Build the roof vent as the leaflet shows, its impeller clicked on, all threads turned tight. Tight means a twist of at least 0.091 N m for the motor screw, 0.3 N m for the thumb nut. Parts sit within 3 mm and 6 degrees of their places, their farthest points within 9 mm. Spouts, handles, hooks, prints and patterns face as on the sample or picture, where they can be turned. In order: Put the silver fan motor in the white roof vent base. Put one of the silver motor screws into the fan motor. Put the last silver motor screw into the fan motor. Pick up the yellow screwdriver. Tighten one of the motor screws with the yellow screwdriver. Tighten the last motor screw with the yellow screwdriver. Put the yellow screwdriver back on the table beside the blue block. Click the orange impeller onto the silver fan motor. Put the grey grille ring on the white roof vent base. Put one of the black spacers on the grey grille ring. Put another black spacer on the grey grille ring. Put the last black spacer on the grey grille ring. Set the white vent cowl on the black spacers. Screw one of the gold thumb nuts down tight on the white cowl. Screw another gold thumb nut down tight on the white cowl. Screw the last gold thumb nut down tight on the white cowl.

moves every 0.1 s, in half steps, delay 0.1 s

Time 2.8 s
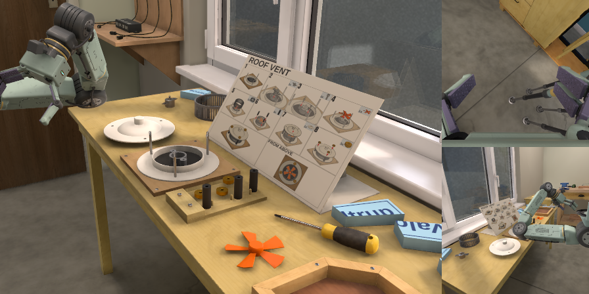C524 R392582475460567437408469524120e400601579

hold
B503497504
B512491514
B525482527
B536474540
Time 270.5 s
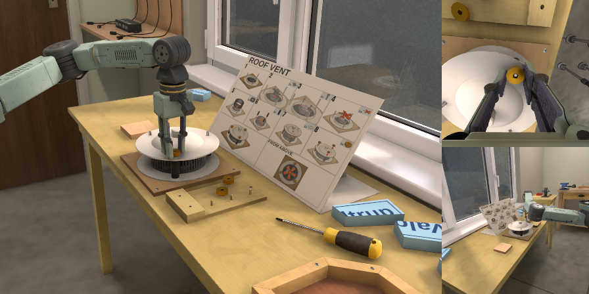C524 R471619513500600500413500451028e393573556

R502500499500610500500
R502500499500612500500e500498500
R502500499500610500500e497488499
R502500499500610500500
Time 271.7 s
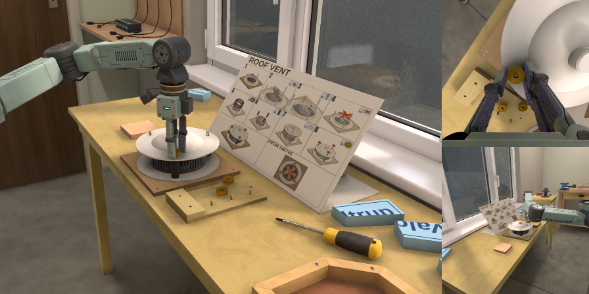C524 R471619513500600500530500596028e393574556

hold
R501500502500500500510
R501500502500500500508
hold
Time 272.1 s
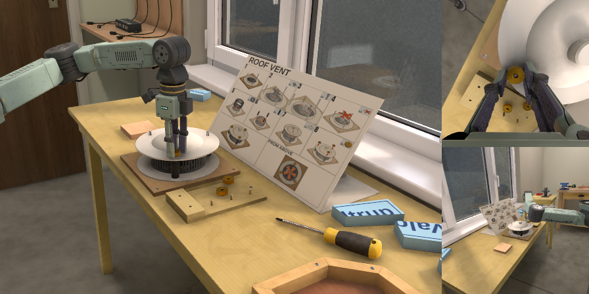C524 R471619513500600500540500592029e394575556

hold
R500500500500492500500
R500498500500454500500
R500498500500412500500
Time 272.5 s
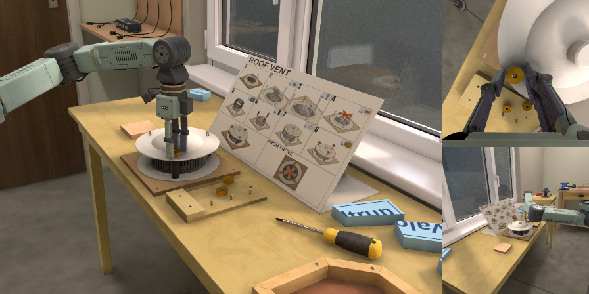C524 R471619513500600500538500593036e393575556

R499498498500392500500
R500500500500388500500
R500500500500388500500
R500500500499390498500
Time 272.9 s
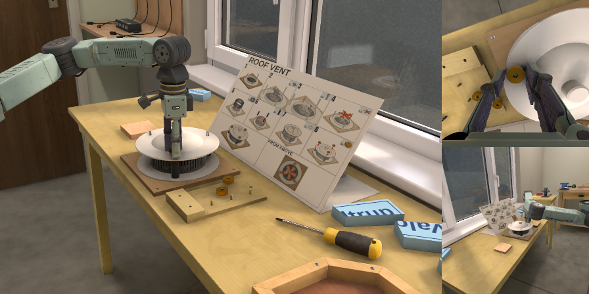C524 R471618513500600500466500594036e393570555

R500500500500388500500
R500500500500388500500
R502500499500390500500
R500498500500388500500
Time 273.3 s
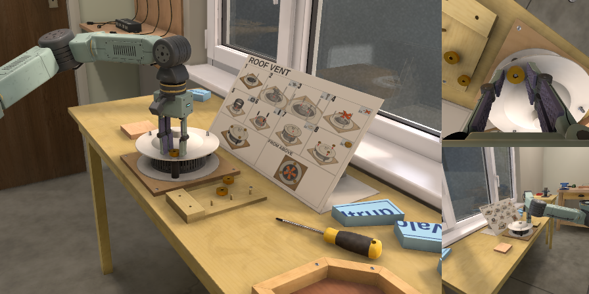C524 R471618513500600500408500538036e391565554

R500500500500388500500
R501500502500388500500e494484496
R500500500500390500500e497496499
R500500500500390500500
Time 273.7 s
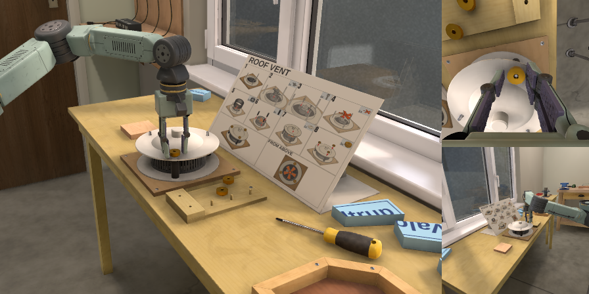C524 R471618513500600500410500457036e390560553

R500498500500388500500e499502503
R498498501500388500500e499504503
R500502500500390500500e497494499
R500502500502390499500e501506502
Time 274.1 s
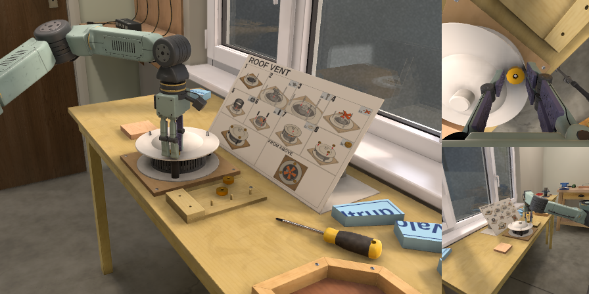C524 R471618513500600499472499404036e390560553

R500500500500388500500
R500500500500388500500e500500500
R500498500500390500500e500502500
R499500498500388500500e500500500
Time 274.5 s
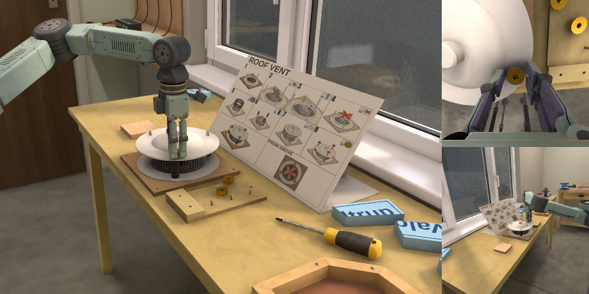C524 R471618513500600500551500414036e390559553

R500500500500388500500e501506502
R500500500500388500500
R500500500500388500500e500500500
R498500501500388500500e503504501
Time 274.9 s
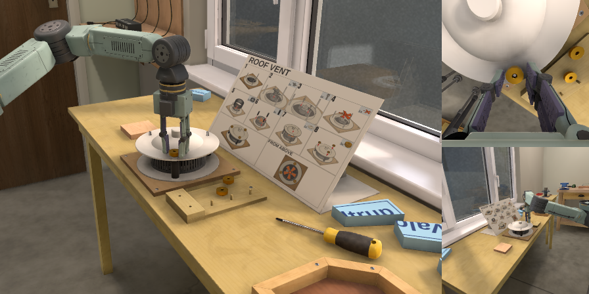C524 R471618513500600500598500480036e390560553

R500502500500388500500
R501502502500396500500
R500498500500436500500
R500500500500476500500
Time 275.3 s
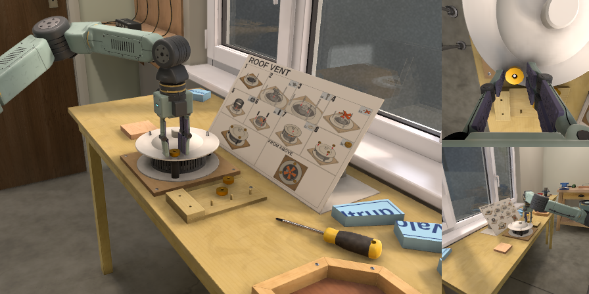C524 R471619513500600500582500558036e389557552

hold
hold
R499498498500500500480
hold
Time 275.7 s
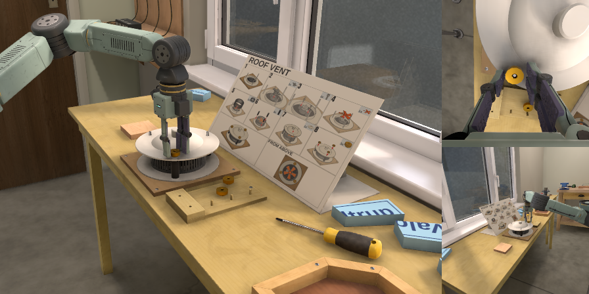C524 R471619513500600500575500566036e389556552

R500500500
hold
hold
hold
